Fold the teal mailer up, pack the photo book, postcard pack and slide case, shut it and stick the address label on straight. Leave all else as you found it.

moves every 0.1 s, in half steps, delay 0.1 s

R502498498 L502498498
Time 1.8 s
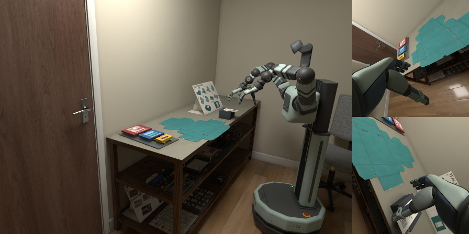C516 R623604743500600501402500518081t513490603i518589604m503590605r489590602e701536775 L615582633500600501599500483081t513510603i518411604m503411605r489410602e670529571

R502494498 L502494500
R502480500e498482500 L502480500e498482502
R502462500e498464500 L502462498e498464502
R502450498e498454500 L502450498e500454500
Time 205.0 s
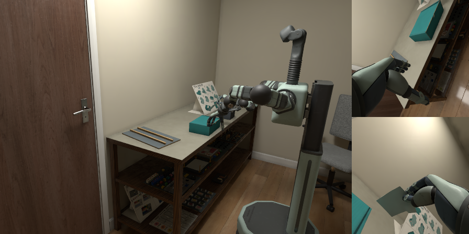C516 R580603712429558541450418528000t513534604i518542605m504542604r490540602e673570721 L558609587501600500559499419081t512511603i518411604m503411605r489410602e589543503

R425498424e425562460
R425498424502498500500e420548453
R430498429e423530452
R457498455500498500500e452512469
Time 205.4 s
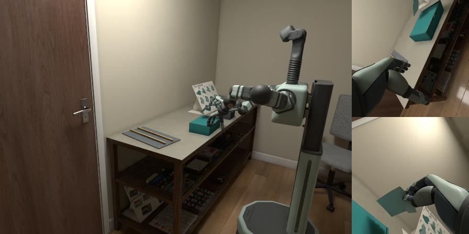C516 R563603695429558540449418528000t513533604i518542605m504542604r490540602e657582712 L558609587500600500559500419081t512511603i518411604m503411605r489410602e589543503

R487498483
hold
hold
hold
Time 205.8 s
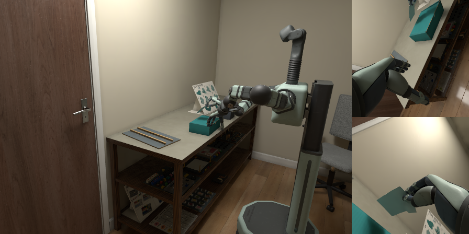C516 R557603689428558539449418527000t513533604i518542605m504542604r490540602e650583708 L558609587501600500559500419081t512511603i518411604m503411605r489410602e589543503

hold
hold
Rt500509497i499494498m500497499
R506498501
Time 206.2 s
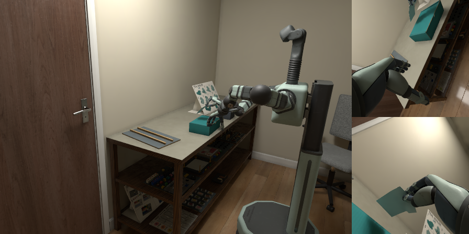C516 R557603689428558539449418527000t513533604i518542605m504542604r490540602e651583708 L558609587501600500559500419081t512511603i518411604m503411605r489410602e589543503

hold
hold
R504500501
Rm500497498r499500500
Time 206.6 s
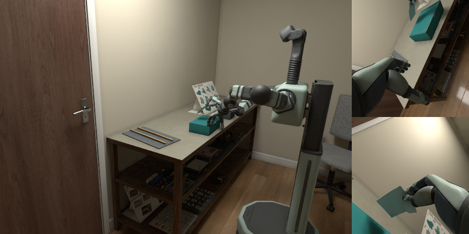C516 R558603689428558539449418527000t513533604i518543606m503542604r490540602e651583709 L558609587501600500559500419081t512511603i518411604m503411605r489410602e589543503

hold
R502512498
R501540496500502502500r501499500
R501556494500504502500e495550476
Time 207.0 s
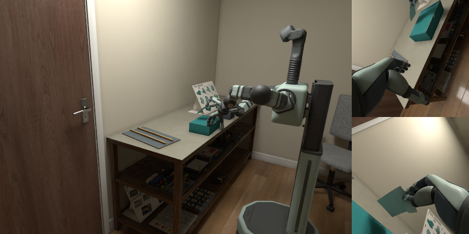C516 R558605689428558539449418527000t513533604i517543606m503542604r489540602e651584708 L558609587500600500559500419081t512511603i518411604m503411605r489410602e589543503

R506552491e505558479
R514544491e514552483
R521536490500500498500e518546486
R523534491499500496500e519540488
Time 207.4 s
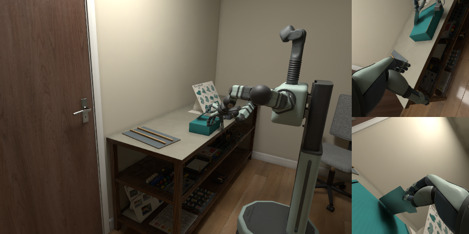C516 R559616688429557540450418528000t513533604i517543606m503542604r490540602e651594704 L558609587501600500559500419081t512511603i518411604m503411605r489410602e589543503

R521532490497500495500e521536490
R518530492495500493500e523532491
R518528492495500493500e523530491
R516526493495500493500e520526492
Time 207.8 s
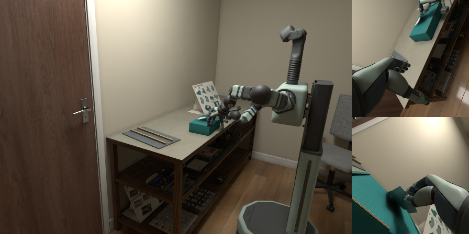C516 R563623685432562539446421530000t513533604i517543606m503542604r490540602e656602702 L558609587501600500559500419081t512511603i518411604m503411605r489410602e589543503

R512524494496500491500e515518495
R509516498496500491500e511510498
R506506499497500495500
hold
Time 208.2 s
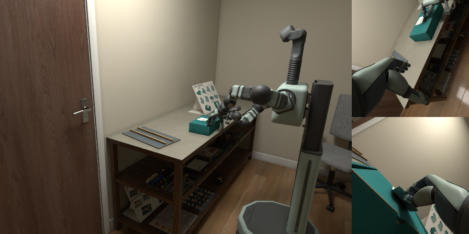C516 R565627684435567537442425532000t513533604i518543606m503542604r490540602e659606701 L558609587501600500559500419081t512511603i518411604m503411605r489410602e589543503

hold
R504498499500496500500
R507498495500490500500
R508498494500488500500
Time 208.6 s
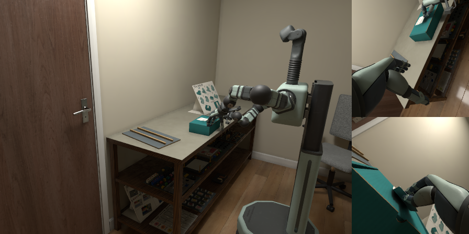C516 R565627684435567535441426531000t513533604i518543606m503542604r490540602e660606701 L558609587501600500559500419081t512511603i518411604m503411605r489410602e589543503

R508498494500490500500
R507498495500494500500
hold
hold
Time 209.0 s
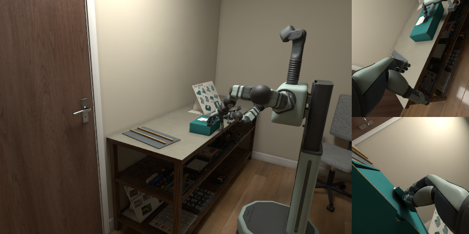C516 R566627683433567532439426528000t513533604i517543606m503542604r490539602e663604704 L558609587501600500559500419081t512511603i518411604m503411605r489410602e589543503

Rt499509496
hold
hold
R493492503500504502500
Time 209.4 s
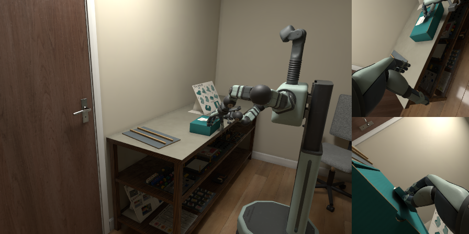C516 R566627683433567531439426528000t513533604i517543606m503542604r490539602e663604704 L558609587501600500559500419081t512511603i518411604m503411605r489410602e589543503

R486486507500508502500
R484482509500508500500
R482482508500508500500
R482480508
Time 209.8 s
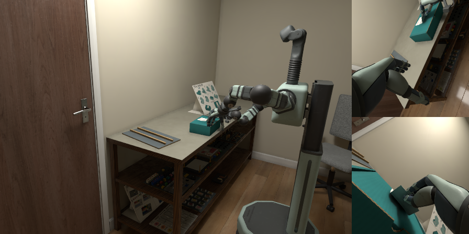C516 R563625685434567535441426531000t513533604i517542606m503542604r490540602e660604703 L558609587500600500559500419081t512511603i518411604m503411605r489410602e589543503

R483478511500502500500t499508498m501497498r500498499
R487476511
R488478509
R492484506
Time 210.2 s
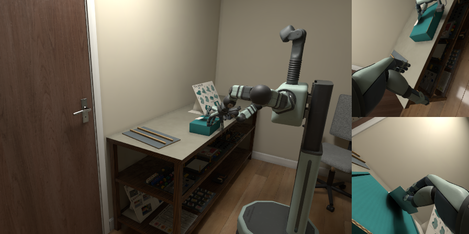C516 R559621686435567536441426532000t512533604i517542606m504542604r490539602e658601703 L558609587501600500559500419081t512511603i518411604m503411605r489410602e589543503

R500494502
hold
hold
hold
